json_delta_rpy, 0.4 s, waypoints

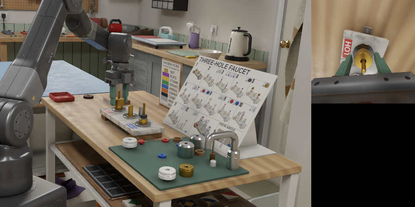R 678 100 78, 0 -1 -100, 99 -16 0, 52. Base. Camera -631 -896 495, 82 52 -25, 55 -84 6

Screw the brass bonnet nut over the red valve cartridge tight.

{"arm": {"position": {"x": 0.1, "y": -0.4, "z": 0.1}, "rotation": {"roll": 0.3, "pitch": 0.1, "yaw": 55.3}}, "base": {"forward": -0.1, "left": -0.1, "turn_left": 0.0}}
